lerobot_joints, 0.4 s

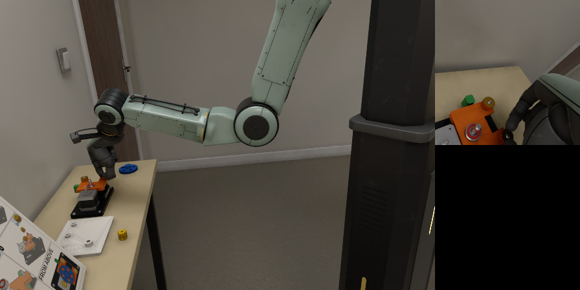R joints -41 13 91 -27 -78 47, 560 311 894, 0 0 -100, 99 -11 0, 3, tips 18 40 128, 24 72 130, 8 54 76, -14 51 68. Torso joints 750. Base. Camera -307 644 1313, 69 -62 -36, -68 -73 -6
{"j1.pos": -40.6, "j2.pos": 13.0, "j3.pos": 91.2, "j4.pos": -26.6, "j5.pos": -78.3, "j6.pos": 46.6, "grip.pos": 3, "thumb_x.pos": 17.7, "thumb_y.pos": 40.4, "thumb_z.pos": 127.9, "index_x.pos": 24.4, "index_y.pos": 72.1, "index_z.pos": 130.4, "middle_x.pos": 8.0, "middle_y.pos": 53.6, "middle_z.pos": 76.2, "ring_x.pos": -14.3, "ring_y.pos": 51.4, "ring_z.pos": 67.7, "t1.pos": 750.0, "forward.pos": 0.0, "left.pos": 0.0, "turn_left.pos": 0.0}

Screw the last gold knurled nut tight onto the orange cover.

{"j1.pos": -43.9, "j2.pos": 16.9, "j3.pos": 85.2, "j4.pos": -33.9, "j5.pos": -87.1, "j6.pos": 64.7, "grip.pos": 0, "thumb_x.pos": 26.1, "thumb_y.pos": 62.2, "thumb_z.pos": 115.8, "index_x.pos": 29.0, "index_y.pos": 49.4, "index_z.pos": 115.9, "middle_x.pos": 8.1, "middle_y.pos": 52.8, "middle_z.pos": 76.7, "ring_x.pos": -14.3, "ring_y.pos": 51.4, "ring_z.pos": 67.6, "t1.pos": 749.9, "forward.pos": 0.0, "left.pos": 0.0, "turn_left.pos": 0.0}
